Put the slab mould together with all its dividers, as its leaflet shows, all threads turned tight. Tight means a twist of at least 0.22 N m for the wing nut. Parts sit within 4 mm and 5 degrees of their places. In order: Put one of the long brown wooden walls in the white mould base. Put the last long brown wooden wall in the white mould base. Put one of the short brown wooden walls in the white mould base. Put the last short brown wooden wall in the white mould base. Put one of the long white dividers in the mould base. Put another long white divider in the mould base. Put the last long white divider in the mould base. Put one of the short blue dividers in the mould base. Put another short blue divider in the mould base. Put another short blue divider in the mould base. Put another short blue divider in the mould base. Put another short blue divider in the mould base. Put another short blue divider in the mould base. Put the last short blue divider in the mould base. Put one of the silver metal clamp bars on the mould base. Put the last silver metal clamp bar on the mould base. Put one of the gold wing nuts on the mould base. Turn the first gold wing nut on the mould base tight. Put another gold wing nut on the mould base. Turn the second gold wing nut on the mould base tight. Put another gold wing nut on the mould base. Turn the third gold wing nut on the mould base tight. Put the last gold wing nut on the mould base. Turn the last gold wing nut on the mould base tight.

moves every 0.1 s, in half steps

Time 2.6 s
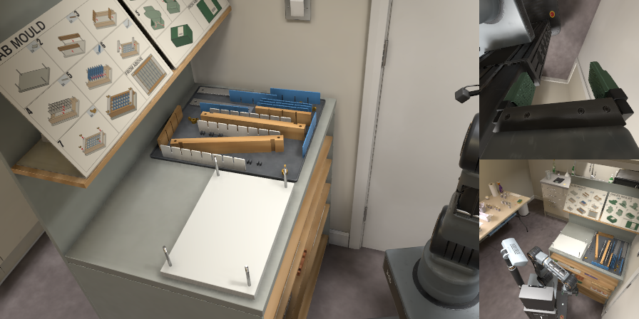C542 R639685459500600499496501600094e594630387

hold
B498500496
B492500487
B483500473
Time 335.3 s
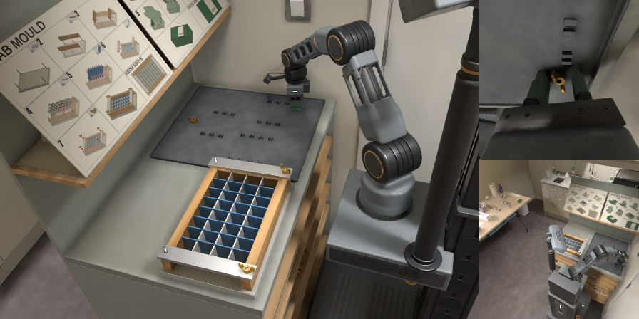C542 R530742581501600500514500599039e560647515

hold
hold
hold
hold
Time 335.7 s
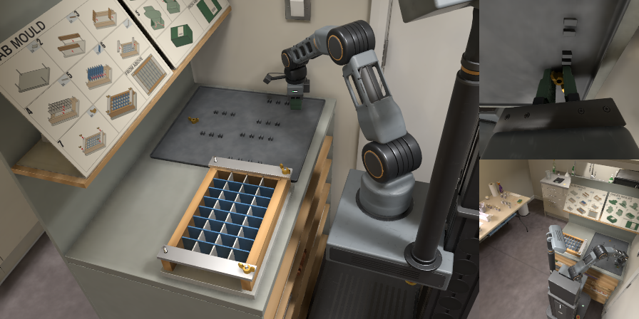C542 R530742581501600500514500599017e560647515

hold
hold
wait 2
R493472491
R483446479
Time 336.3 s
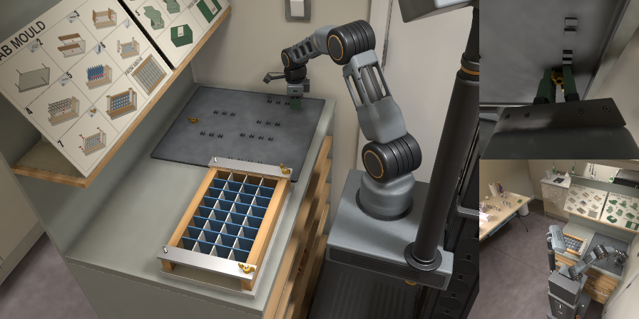C542 R530740580501600500514500599016e560646513

R466440457500496500500
R450450437
R440460423500494500500
R436470421500494500500
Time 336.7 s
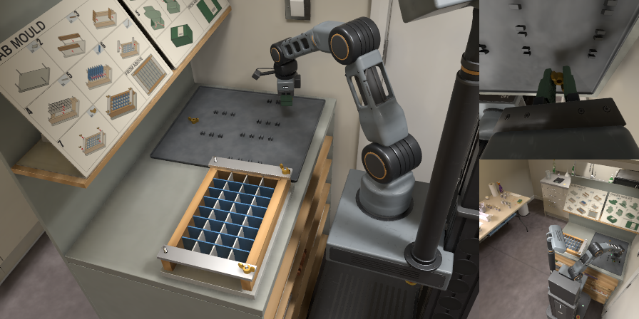C542 R522730570501600500511500599016e560639503

R436476421498494500500
R434478418498494500500
R434478418498494500500
R436478421500494502500
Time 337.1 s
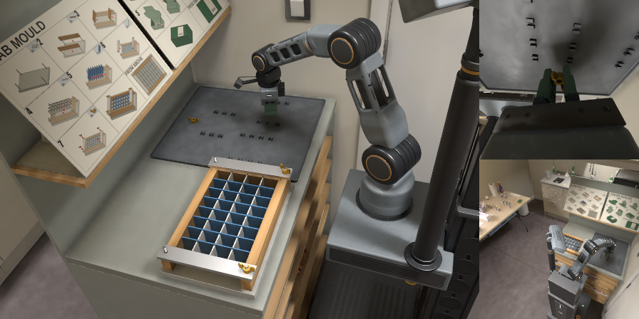C542 R505724549501600500506500600016e557636493

R436478421500494502500
R434478418498494500500
R434478418498494500500
R434478420500494502500
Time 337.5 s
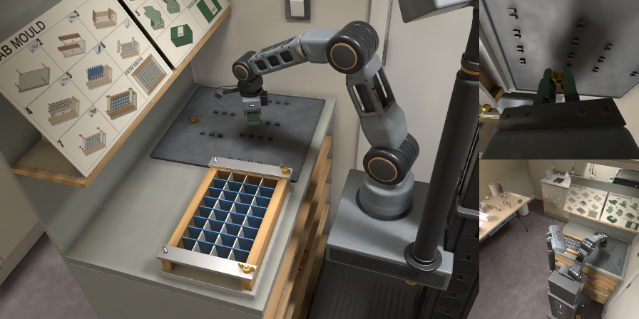C542 R491719532501600500501500600016e555635487

R434476418500494502500
R434478418498494500500
R434478420498494500500
R436478421500494500500
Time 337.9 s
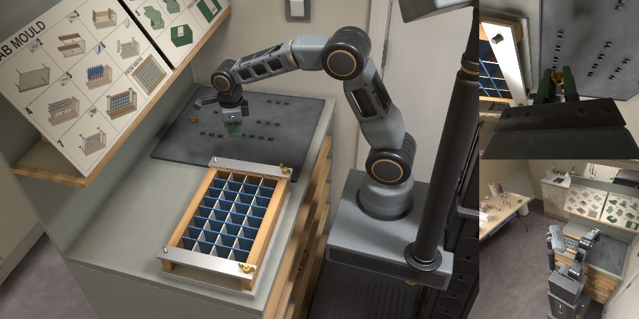C542 R478714516501600500497500600016e550636481

R436484421500494500500
R438496425500494502500
R453516443500496502500
R474532466
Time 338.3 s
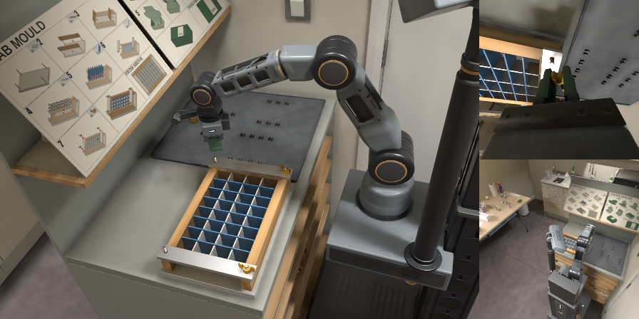C542 R465712499501600501493499600016e543639478

R488526486498498500500
hold
hold
hold
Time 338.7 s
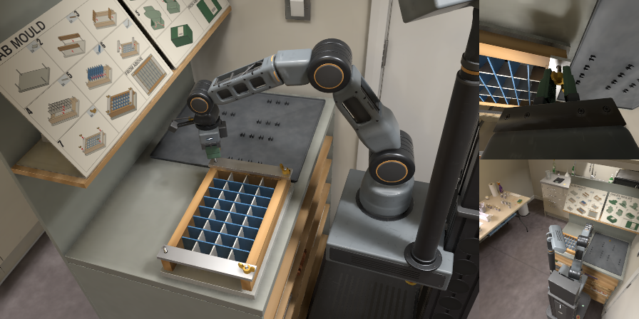C542 R462716496501600500492500600016e541640477

hold
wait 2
R502502500502500500500
R502504500502498500500
R500510500
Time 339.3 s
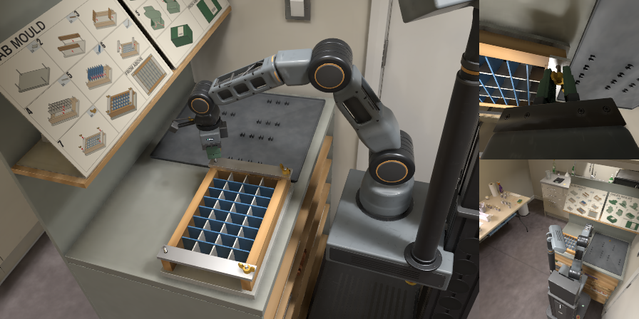C542 R463717496501600501491499600016e542640477

R500516500
R500512500
hold
hold
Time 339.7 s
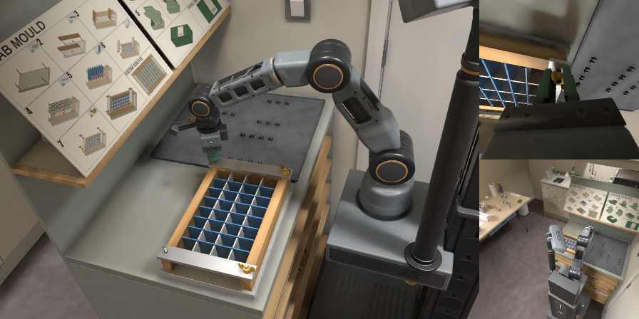C542 R463719496501600501491499600016e541640477

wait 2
R500504500
R500508500
R500510500
R500508500
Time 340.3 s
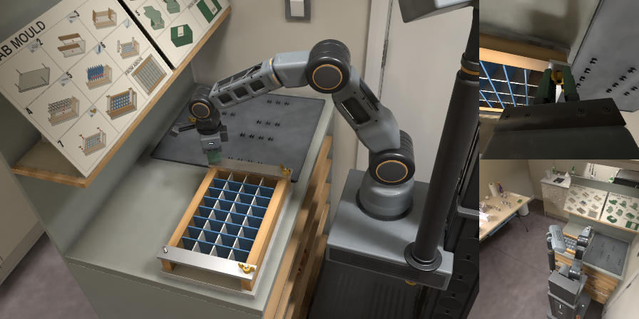C542 R463721496501600501491499600016e540640478

hold
R500502500
hold
hold
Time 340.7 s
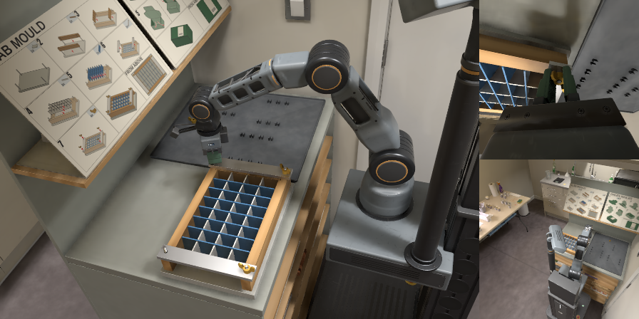C542 R463721496501600501491499600017e540641478

hold
R500498500500500500530
hold
hold
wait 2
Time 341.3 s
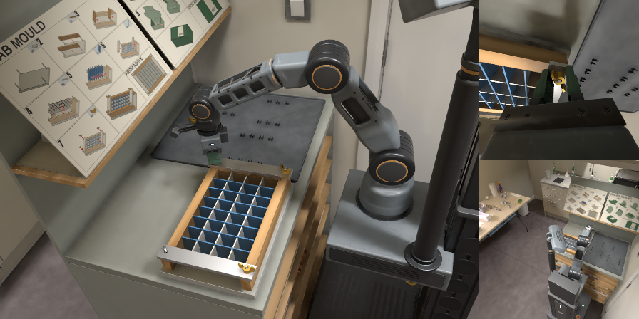C542 R463721496501600501491499600024e540640478

R500500500
hold
hold
R515502496
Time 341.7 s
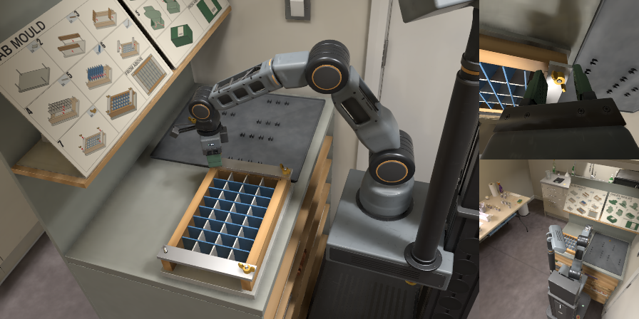C542 R463721496501600501491499600046e540640478

R538502491498496500500
R549500482498494500500
R542500471500492500500
R522500461500492500500
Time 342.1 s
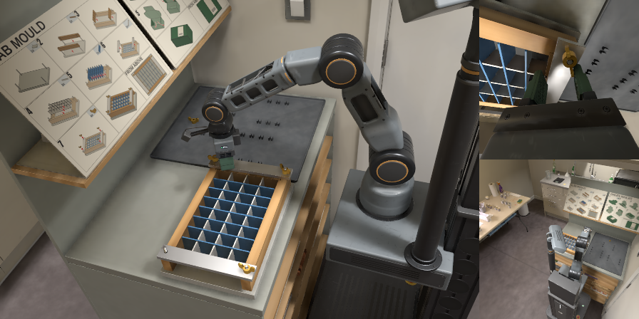C542 R472721491501600501486500599047e547636475

R500500458500492500500
R469500461500492500500
R427500470500492500500
R418500491500492500500
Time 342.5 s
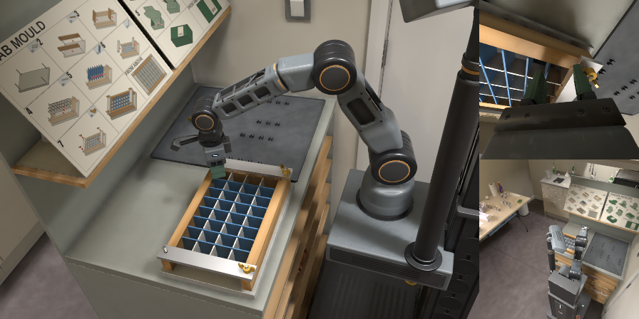C542 R462721484501600501481499598046e542639473

R441502516498490500500
R475500535498490500500
R498500544500492500500
R530500545502492502500
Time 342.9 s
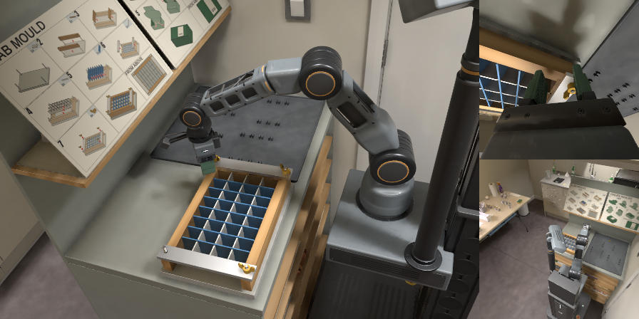C542 R457722489501600500475500597046e536643476

R573498540500492502500
R586498520500492500500
R566500491500492500500
R533502468500492498500
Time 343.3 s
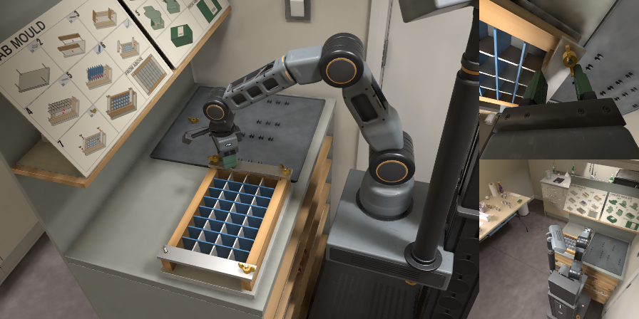C542 R472721493500600500469500595047e548636476

R510500459500492498500
R478498455500492500500
R435498457500492500500
R423500475500492500500
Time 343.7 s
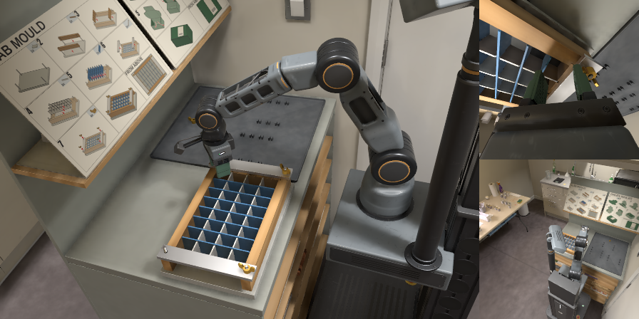C542 R464721484501600501462500593046e544638473

R439502504500492500500
R470500530500492500500
R490500543500490502500
R522500549500490502500
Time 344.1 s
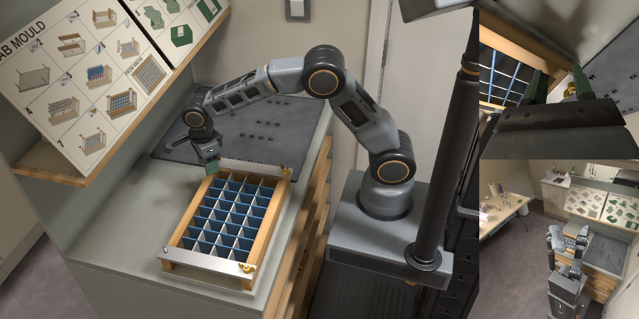C542 R458722488501600500457500590046e537642475

R563500553500492500500
R580500537500492500500
R566500503500492500500
R538500475500492500500
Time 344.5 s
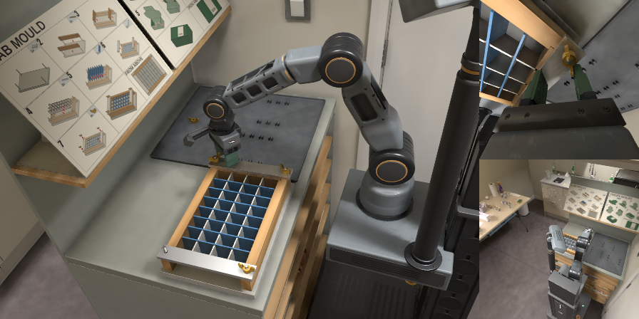C542 R472722495500600500452500587047e547636477

R518500460500492498500
R486498452500492498500
R445500446500492500500
R429500460500492500500
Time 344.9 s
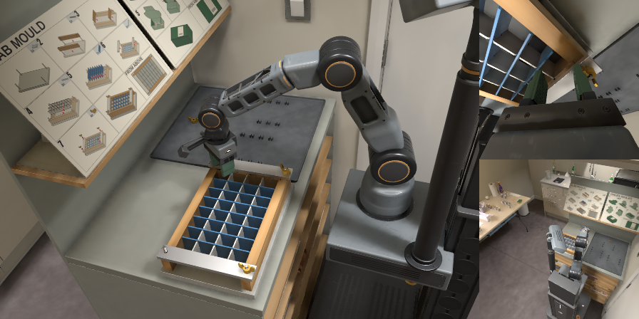C542 R467721484501600501446500584046e546637474

R441500492500492500500
R463500523500492500500
R482500542500492500500
R511500552500492502500
